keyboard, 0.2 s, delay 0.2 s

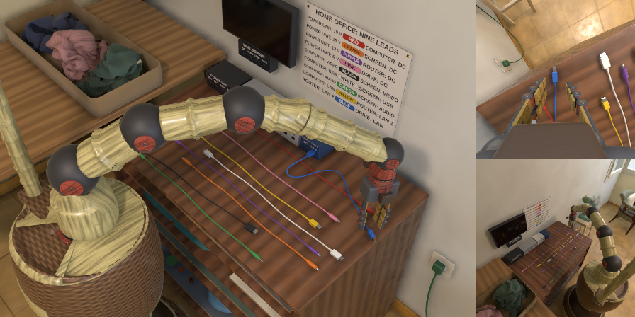R 355 1312 1031, -1 100 0, -96 -1 -30, 44. Base. Camera 2063, -2 71 70, 100 2 0

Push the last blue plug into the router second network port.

> a1
